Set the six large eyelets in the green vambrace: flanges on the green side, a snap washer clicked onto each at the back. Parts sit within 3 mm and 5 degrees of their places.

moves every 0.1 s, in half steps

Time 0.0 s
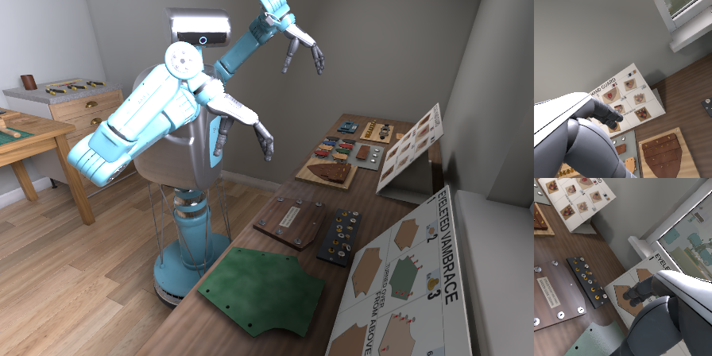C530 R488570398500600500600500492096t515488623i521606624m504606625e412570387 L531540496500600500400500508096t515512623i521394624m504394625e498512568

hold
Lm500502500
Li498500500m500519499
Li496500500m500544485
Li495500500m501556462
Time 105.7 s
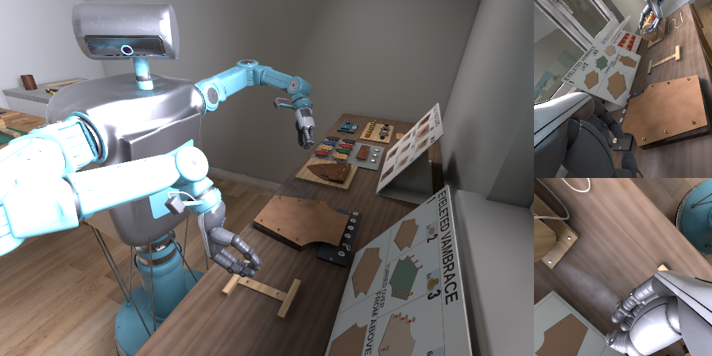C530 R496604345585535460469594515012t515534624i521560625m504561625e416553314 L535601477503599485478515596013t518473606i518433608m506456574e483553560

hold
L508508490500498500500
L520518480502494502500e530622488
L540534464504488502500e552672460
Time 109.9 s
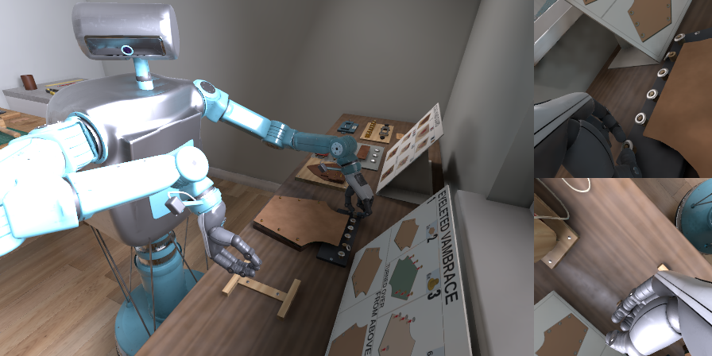C530 R496604345585535460469594515012t515534624i521560625m504561625e416553314 L575639434500600500442500581005t518468607i519440608m506456566e512600504

L498482500
L482478506
L460478514
L434486525
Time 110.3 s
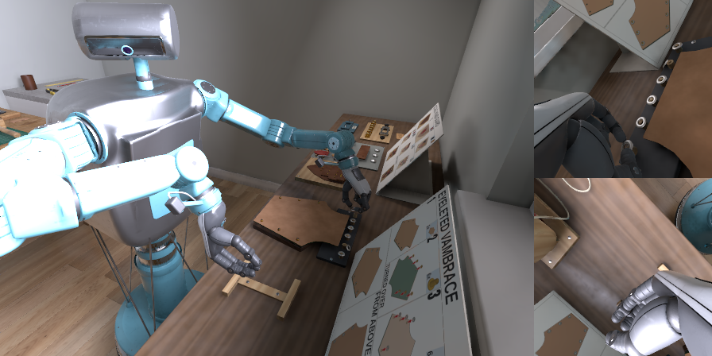C530 R496604345585535460469594515012t515534624i521560625m504561625e416553314 L571635435500600500442500581005t518468607i519440608m506456565e511599508

L414492529
L404496531
L402498533
L402498533e465496570
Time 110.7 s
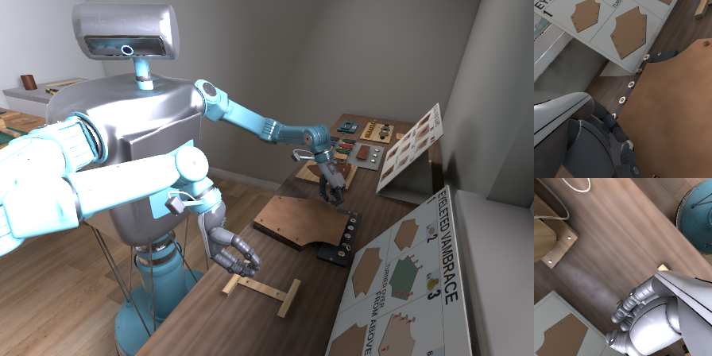C530 R496604345585535460469594515012t515534624i521560625m504561625e416553314 L552634442501600500442501581005t518468607i519440608m506456565e504602523

L402498533e467490568
L402498533
L402498533
L404498533
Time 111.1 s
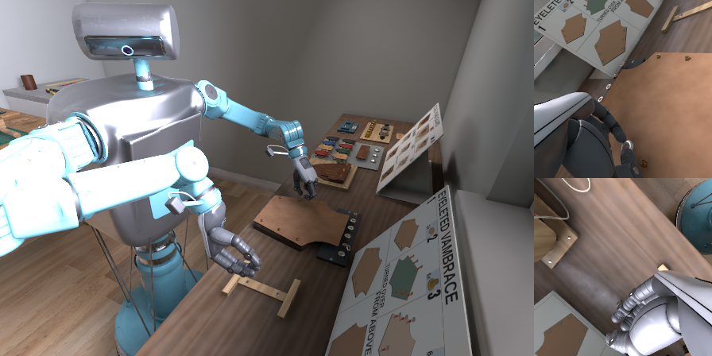C530 R496604345585535460469594515012t515534624i521560625m504561625e416553314 L532633449501600500442501581005t518468607i519440608m506456565e497600537

L408498531
L430498523
L454500514
L478504506
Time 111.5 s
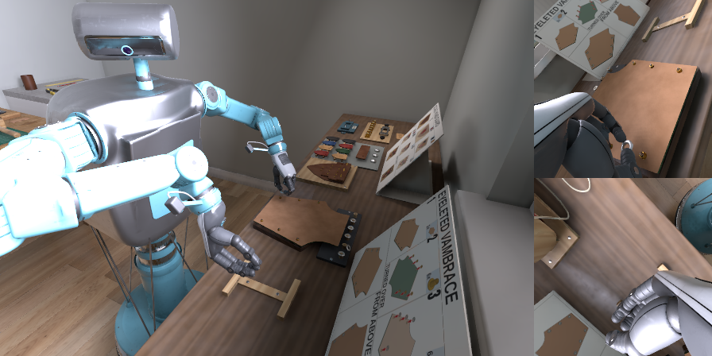C530 R496604345585535460469594515012t515534624i521560625m504561625e416553314 L517633454500600500442500581005t518468607i519440608m506456565e491596546

L494506502
L500506500
hold
hold
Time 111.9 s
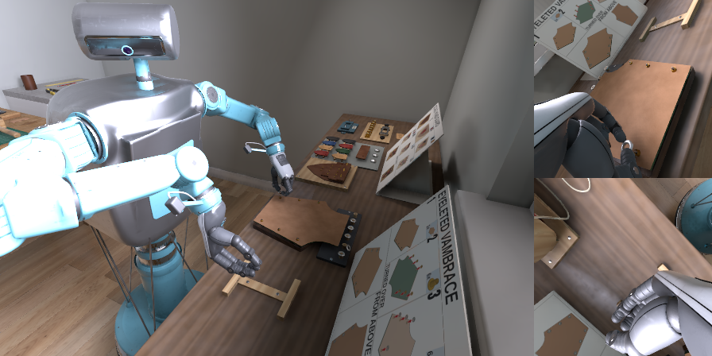C530 R496604345585535460469594515012t515534624i521560625m504561625e416553314 L516634455500600500442500581005t518468607i519440608m506456565e491596546

hold
L500506502
L498512502
L498516502
L500516500
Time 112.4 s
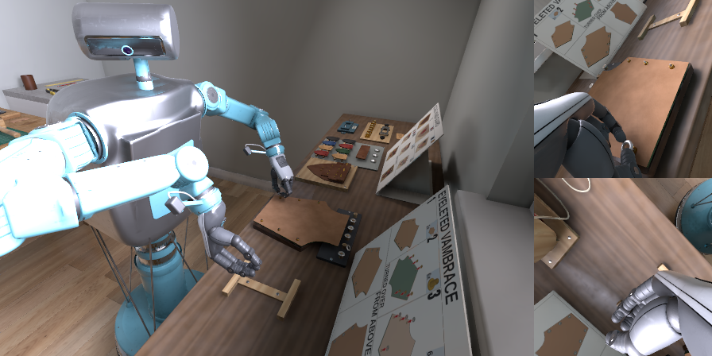C530 R496604345585535460469594515012t515534624i521560625m504561625e416553314 L515636455500600500442500581005t518468607i519440608m506456565e490596546

L500516498
L500512500t500496497i500504499m500499500
L500510500
L500508500
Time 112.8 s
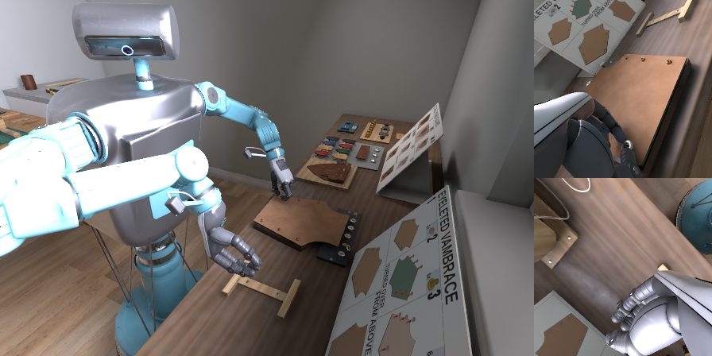C530 R496604345585535460469594515012t515534624i521560625m504561625e416553314 L516638455500600500442500581005t518467606i518440609m506456565e489597546

hold
hold
Lt500498499i501503499
Lt501500500i500501500
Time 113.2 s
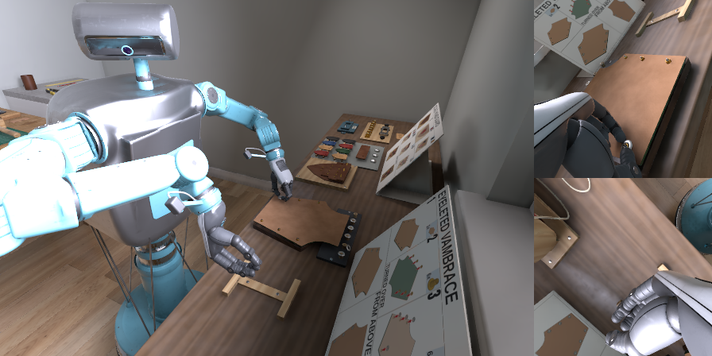C530 R496604345585535460469594515012t515534624i521560625m504561625e416553314 L515639455500600500442500581005t518467606i518440609m506455565e489597546

Lt500501500i500499500
Lt500502500i500498500
Lt500503501i500497500
Lt500502500i500497500
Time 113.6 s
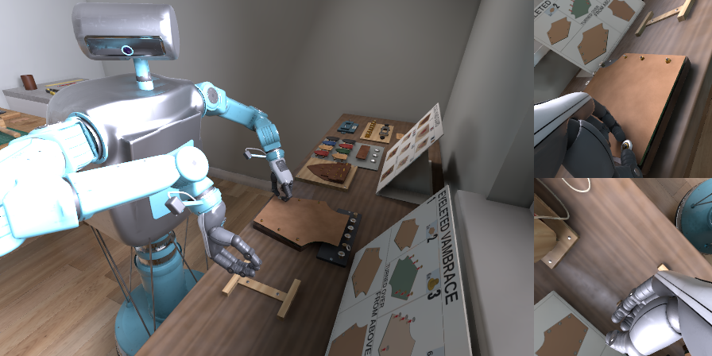C530 R496604345585535460469594515012t515534624i521560625m504561625e416553314 L515639455500600500442500581008t518470607i518438609m506455565e489598546

Li499496500m500501502
hold
L500496500t500499500
L500490500i500500499
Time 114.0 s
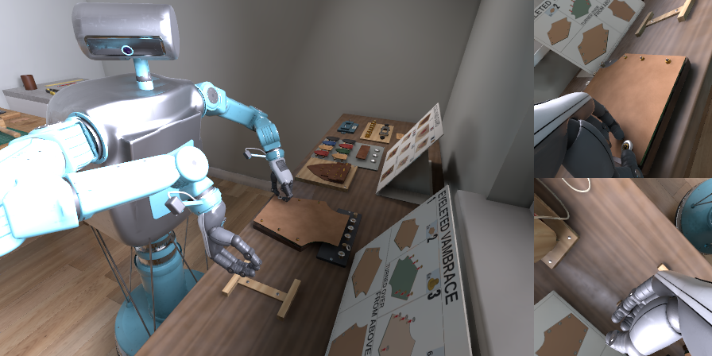C530 R496604345585535460469594515012t515534624i521560625m504561625e416553314 L515638455500600500442500581009t518470606i517435609m506456567e489597546

L500490500i500501500m500500503
Lt499500500i500501500m500500505
Li500501500m500500506
hold
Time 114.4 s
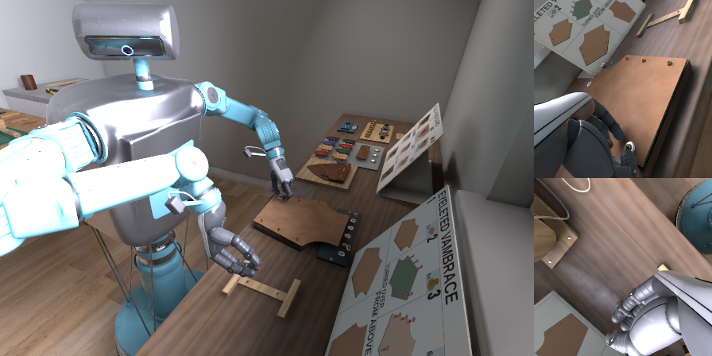C530 R496604345585535460469594515012t515534624i521560625m504561625e416553314 L515637455500600500442500581008t518469606i517436608m506457572e490597546

hold
Lt500496500i501506499m500500502
hold
Lt500496500
Li500502500
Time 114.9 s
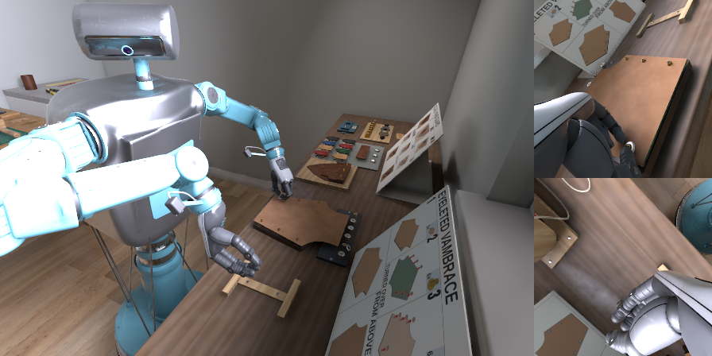C530 R496604345585535460469594515012t515534624i521560625m504561625e416553314 L515637455500600500442500581002t518466607i518441608m506457574e490597546

hold
Lt500502499i500501499
Lt501499498i501504498m500500497
Lt500501500i500501500m500499500
L500502500t500499500i500502500m500500499
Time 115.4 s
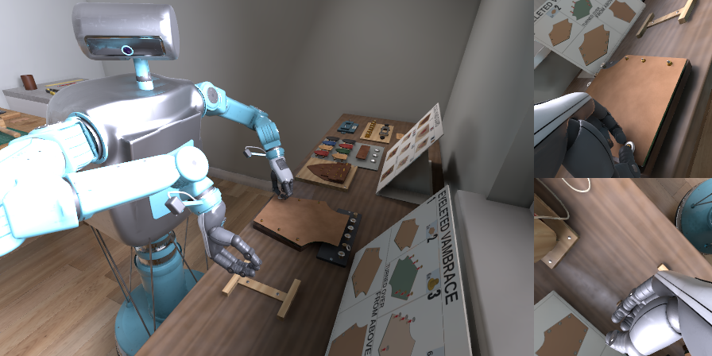C530 R496604345585535460469594515012t515534624i521560625m504561625e416553314 L515637455500600500442500581001t518465606i519443607m506456573e490597546

L500506500i499498501m500500502
L500510500t500499501
L500514500
L500516500
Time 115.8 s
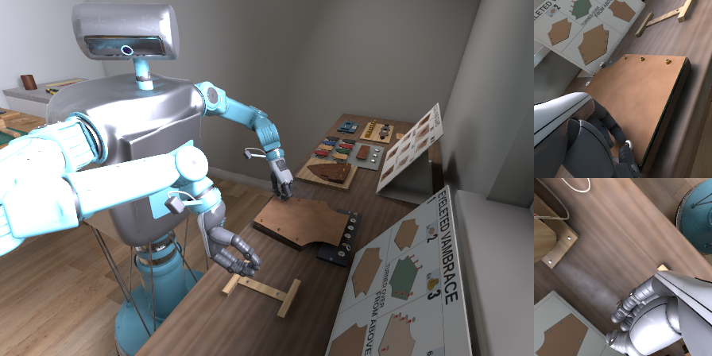C530 R496604345585535460469594515012t515534624i521560625m504561625e416553314 L515639455500600499442501581000t518465606i519442607m506457574e489597546

L500522500i500499501
L500524500t500499500i500500501
Lt501497499i500502500m500500497
L500516502t501497500
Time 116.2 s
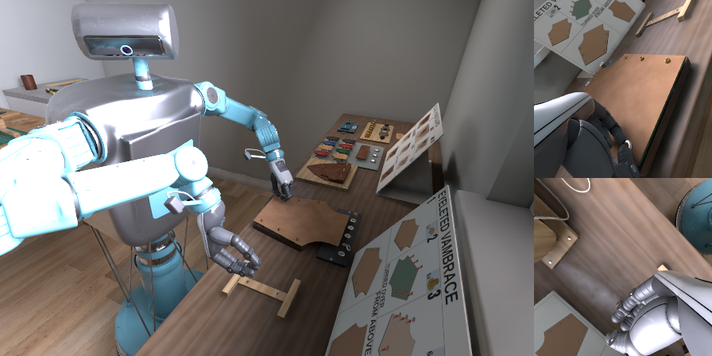C530 R495604345585535460469594515012t515534624i521560625m504561625e416553314 L515639454501600499442501581000t517464604i519443605m506457573e489598546

L500508502m500500497
L500504502m500500497
L500504502
Lm500500497
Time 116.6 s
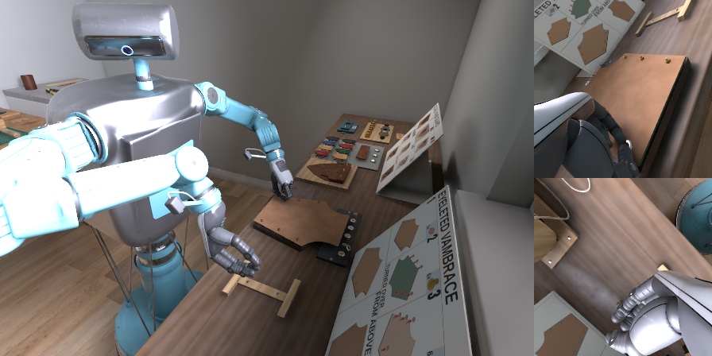C530 R496604345585535460469594515012t515534624i521560625m504561625e416553314 L515639455500600500442500581000t518463605i519444606m506457569e489598546

hold
Lm500500497
L500504502
L500500502t500501501i499498501m500501500
L500496500t500506502i499493502m500499503
L500490500t500509502i499490502m500500505
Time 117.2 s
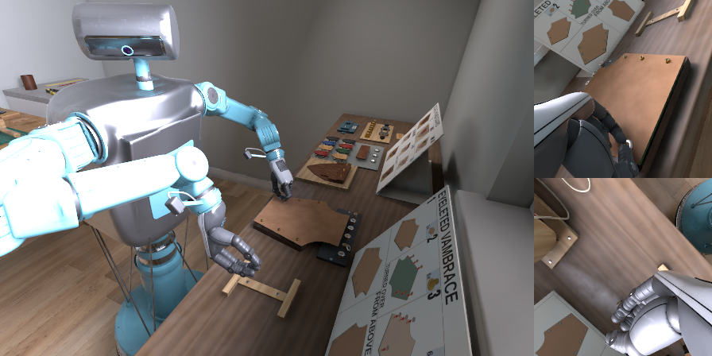C530 R496604345585535460469594515012t515534624i521560625m504561625e416553314 L515639455500600500442500581000t518464605i519442607m506457567e489598546

L502484498t500509502
L520482490500504500500i499495500m500500505
L540484480500508500500t500502500
L564490465500518500500
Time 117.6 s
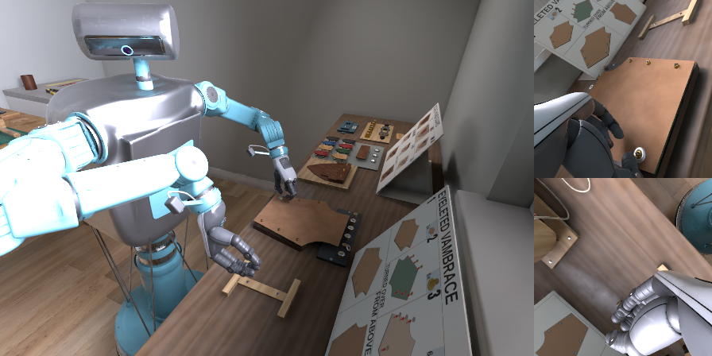C530 R496604345585535460469594515012t515534624i521560625m504561625e416553314 L520635453500600500444500583013t518473607i517434608m506457573e492598544

L582496455500528500500
L590498451500532500500
L592500451500534498500
L592500453500534498500
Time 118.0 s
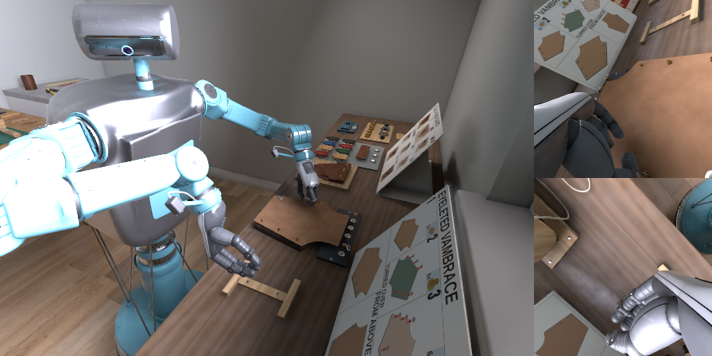C530 R496604345585535460469594515012t515534624i521560625m504561625e416553314 L537635443500600500464499593013t518472607i517433608m506456574e502601530

L592500453500532498500
L592500453500532500500
L590500453500532500500
L586500455500530498500
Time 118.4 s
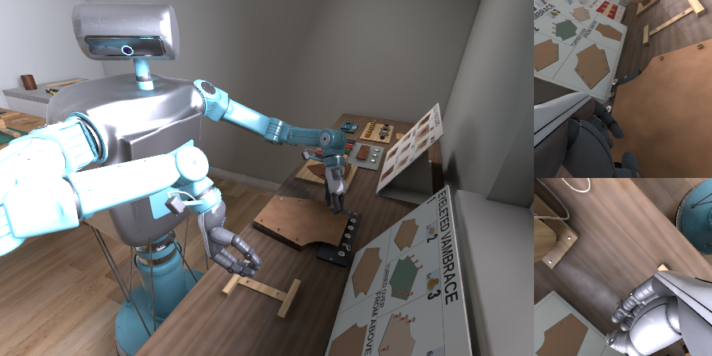C530 R496604345585535460469594515012t515534624i521560625m504561625e416553314 L557635432499600500488500599013t518472607i517433608m506456574e511598509

L580502459500528498500
L562508467500520498500
L542516480500510498500
L524520492
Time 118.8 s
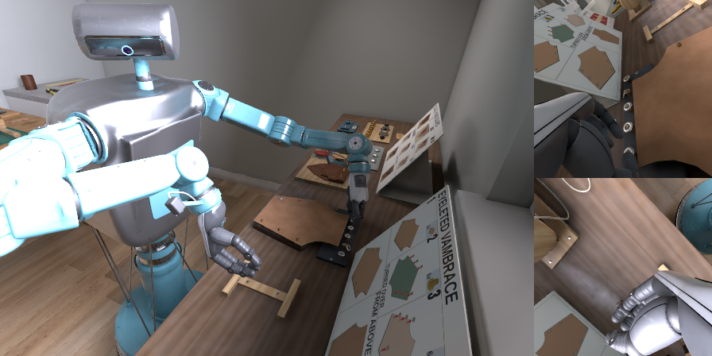C530 R496604345585535460469594515012t515534624i521560625m504561625e416553314 L570636425499600500503500600013t518472607i517433608m506456574e516591490

L512520498
L504518500
L500512500
L500508500
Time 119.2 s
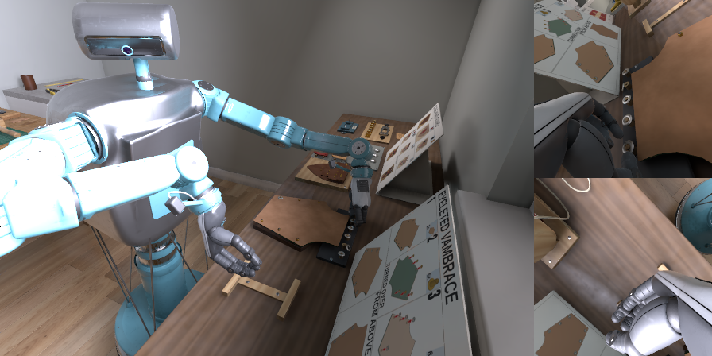C530 R496604345585535460469594515012t515534624i521560625m504561625e416553314 L571639424500600500503500600013t518472607i517433608m506456574e516591487

hold
hold
hold
Lt500496499i500503500
Lt500495499i501505500
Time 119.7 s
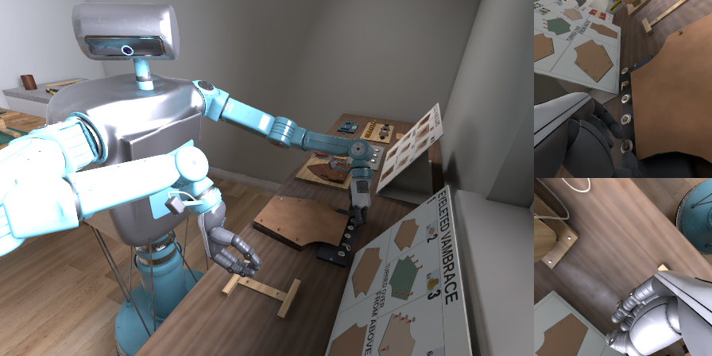C530 R496604345585535460469594515012t515534624i521560625m504561625e416553314 L571640424500600500503500600011t518471606i517434608m506456574e516591487

Lt500495500
Li501505500
Li500505500
Lt500499500i500505500
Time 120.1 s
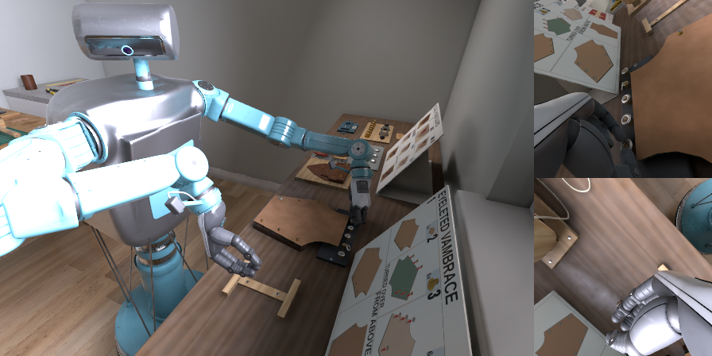C530 R496604345585535460469594515012t515534624i521560625m504561625e416553314 L571640424500600500503500600005t518467607i518440608m506456574e516591487

Lt500502499i500501499
Lt500499498i500502498m500500498
Lm500500497
Lt500497499i500503499m500500497
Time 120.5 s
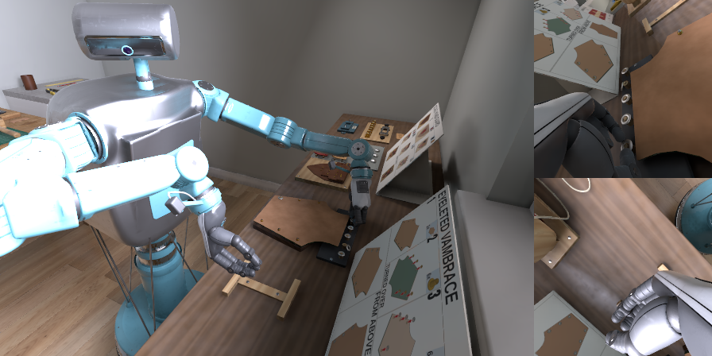C530 R496604345585535460469594515012t515534624i521560625m504561625e416553314 L571640424500600500503500600005t518468606i518440607m507456572e516591487

Lm500500497
Lm500500497
Li501504499m500500497
Lm500500497
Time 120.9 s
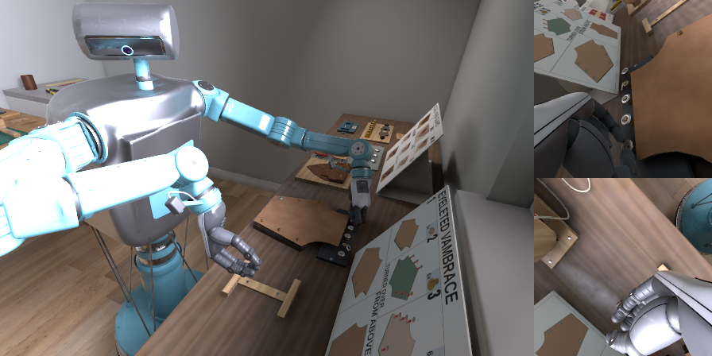C530 R496604345585535460469594515012t515534624i521560625m504561625e416553314 L571640424500600500503500600004t518468606i518440608m507456568e516591487

L500498500
L500494500m500500497
L500490500
L500484500
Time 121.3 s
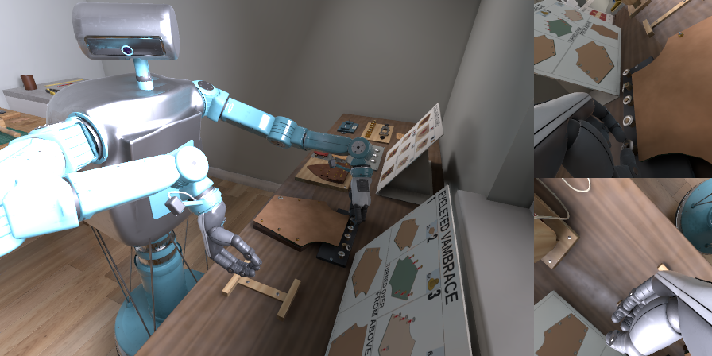C530 R496604345585535460469594515012t515534624i521560625m504561625e416553314 L571638424500600500503500600004t518468607i519440608m507456565e516591487

L490480508500498500500
L474476518500492500500
L454482532500482500500
L438490543500472500500
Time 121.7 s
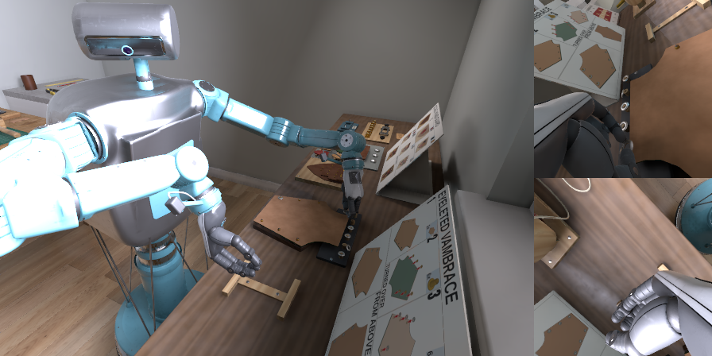C530 R496604345585535460469594515012t515534624i521560625m504561625e416553314 L566634428500600500496500600004t518468607i519440608m507456565e515595498

L428496549500466500500e465528612
L424496551498464500500
L422496549498464502500
L422496549498464502500
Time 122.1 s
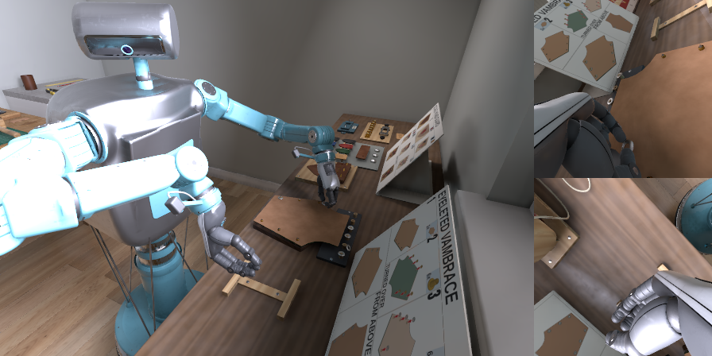C530 R496604345585535460469594515012t515534624i521560625m504561625e416553314 L549634440501600500467500594004t518468607i519440608m507456565e507599521

L422496549500462502500
L422496551500462502500
L434496543500468502500
L454496528500478502500
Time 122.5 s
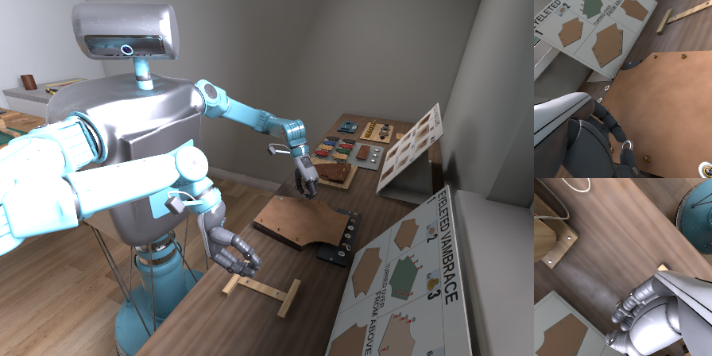C530 R496604345585535460469594515012t515534624i521560625m504561625e416553314 L535633449501600500446500584004t518468607i519440608m507456565e498598537

L476500516500488502500
L492506506
L498508502
hold
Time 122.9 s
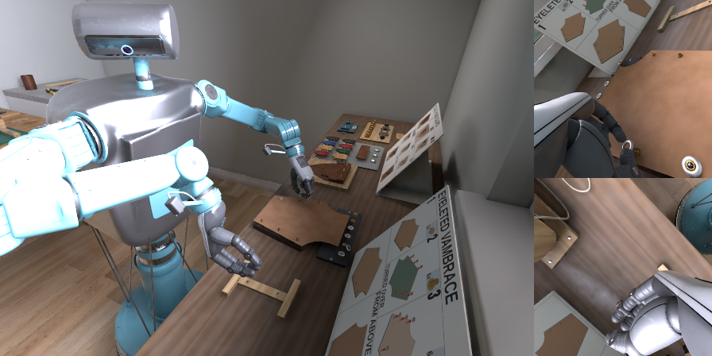C530 R496604345585535460469594515012t515534624i521560625m504561625e416553314 L532634451500600500442500581004t518468607i519440608m507456565e496597540

hold
hold
L500506500
L500512498
L500516498
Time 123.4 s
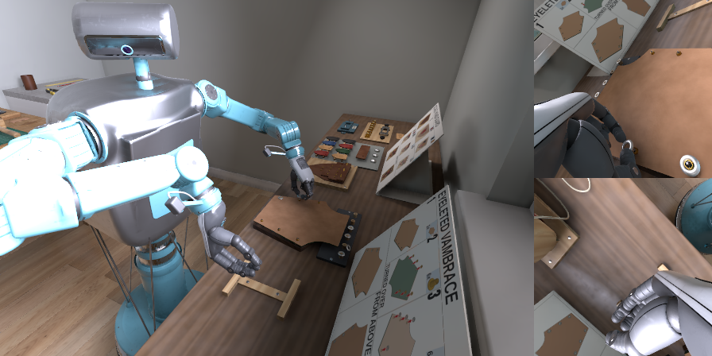C530 R496604345585535460469594515012t515534624i521560625m504561625e416553314 L532635451500600500442500581004t518468607i519440608m507456565e496598540

L500516500
L500514500
L500512500
L500510500
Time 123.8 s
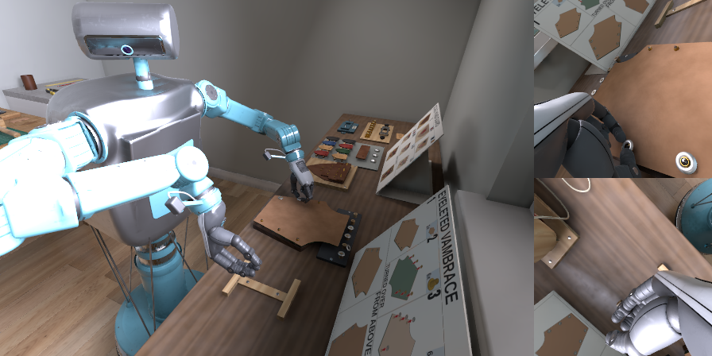C530 R496604345585535460469594515012t515534624i521560625m504561625e416553314 L532638451500600500442500582004t518468607i519440608m507456565e495599540

L500508500
hold
hold
hold
Lt500499500i500502499
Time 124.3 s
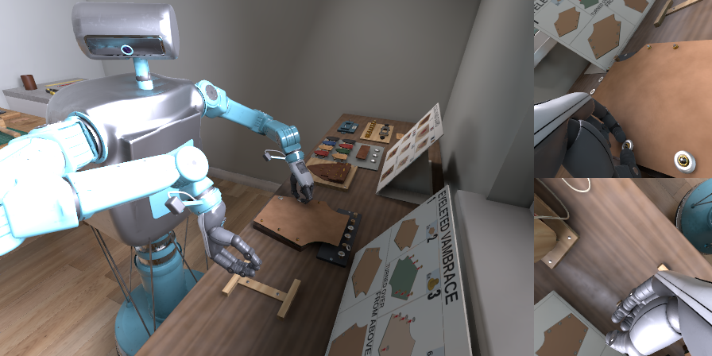C530 R496604345585535460469594515012t515534624i521560625m504561625e416553314 L532639451500600500442500582004t518468607i519440608m507456565e495599540

Lt501500500i500501500
Lt500501500i500499500
Lt500502500i500498500
Lt500503500i500497500
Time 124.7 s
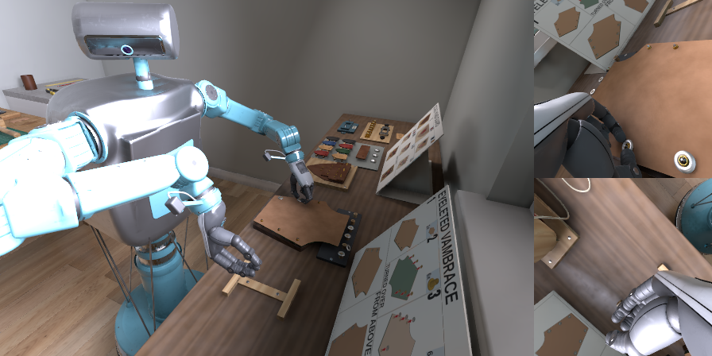C530 R496604345585535460469594515012t515534624i521560625m504561625e416553314 L532639451500600500442500582005t518468607i518440608m507456565e495599540

Lt500501500i500496500m500500502
Lm500500505
Lm500500506
L498496500i499500500m500500506
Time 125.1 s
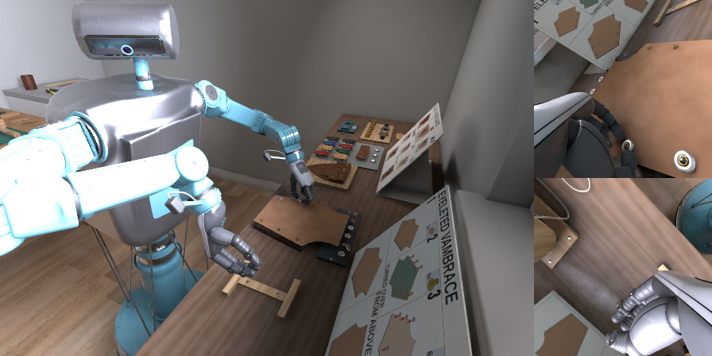C530 R496604345585535460469594515012t515534624i521560625m504561625e416553314 L532639451500600500442500582009t518470607i518436608m507457569e495599540

L498492500m500500504
L498490500m500500503
hold
hold
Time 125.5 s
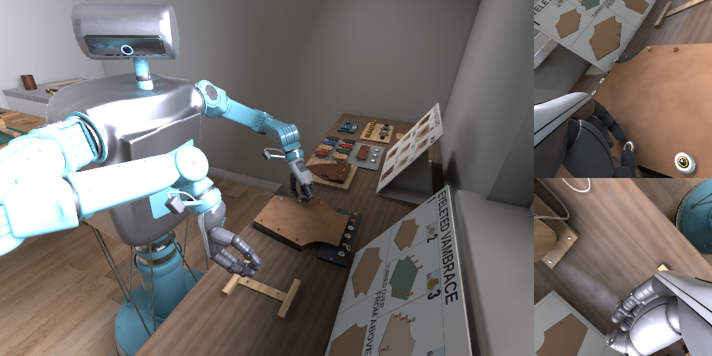C530 R496604345585535460469594515012t515534624i521560625m504561625e416553314 L532637451500600500442500581008t518470607i518436608m507457573e495598540

hold
Lt500495500i501506500
hold
hold
Lt500502499i500501499
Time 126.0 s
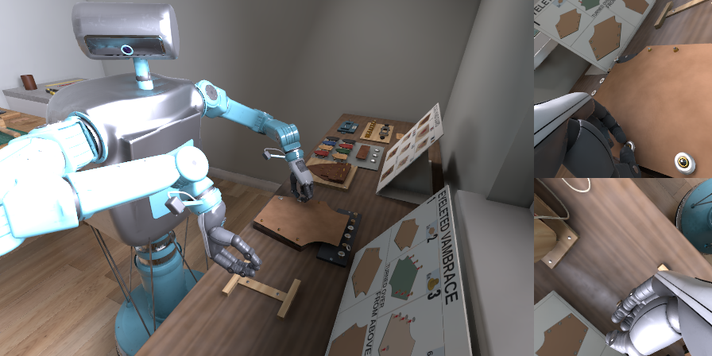C530 R496604345585535460469594515012t515534624i521560625m504561625e416553314 L532637451500600500442500582001t518465607i518442608m507457574e495598540

Lt500500498i500503498m500500499
Lt500499500i500500499m500500501
Lt500501500i500502500m499500500
Lt500500501i500499501m500500501
L500502502i500501500
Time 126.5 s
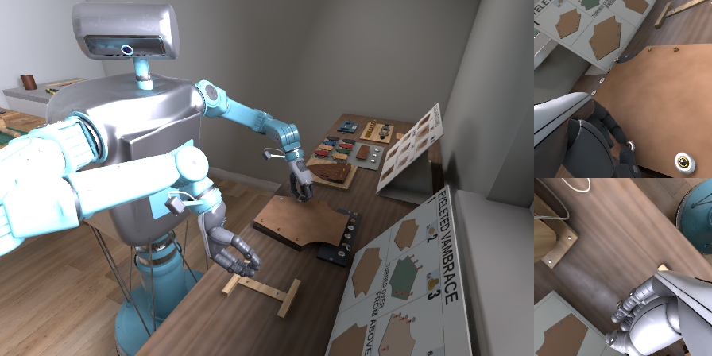C530 R496604345585535460469594515012t515534624i521560625m504561625e416553314 L532637451500600500442500582002t518466606i518443608m506457574e495598540

L500506502t500497499i500502499m500500498
L502512500t500498500i500499500m499500500
L500516500t500499500m500500501
L500516500
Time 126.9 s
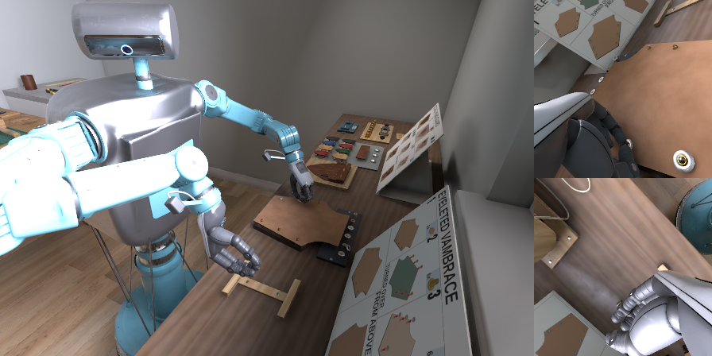C530 R496604345585535460469594515012t515534624i521560625m504561625e416553314 L532639451501600500442501582000t518464605i519443606m506457574e495599540

L500522500
L500524500i499498502
hold
L500516500t500499501i499499502m500500499
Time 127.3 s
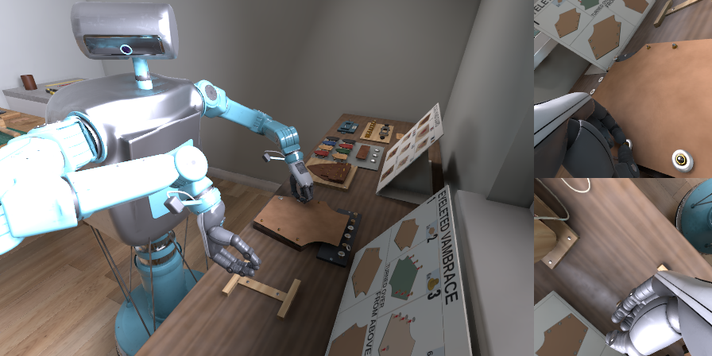C530 R495604345585534460469594515012t515534624i521560625m504561625e416553314 L532639451501600499442501582000t518464604i519444605m507457575e495599540

L500508502t500498500i500500501m500500497
L500504502
Lt500498500i500501501m500500497
Lm500500497
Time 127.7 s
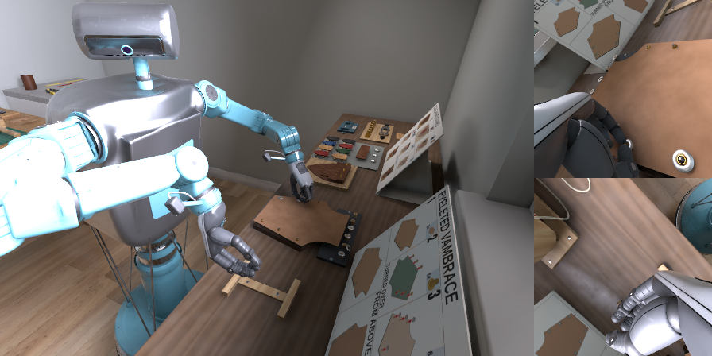C530 R496604345585535460469594515012t515534624i521560625m504561625e416553314 L532639451500600500442500582000t518463604i519444606m507457571e495599540

Lt500498500m500500497
Lt500499501m500500497
L498504500t500499500
L500502500t501500500m500500501
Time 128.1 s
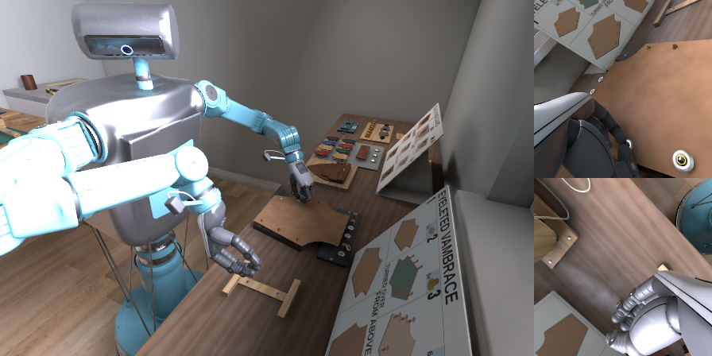C530 R496604345585535460469594515012t515534624i521560625m504561625e416553314 L532639451500600500442500582000t517463605i519444606m507457568e495599540

L500498500t500501500i500499500
L500490500t500502500
L502484498t500503500i500497500m500500501
L514482486500504500500t500508502i499491501m500500502
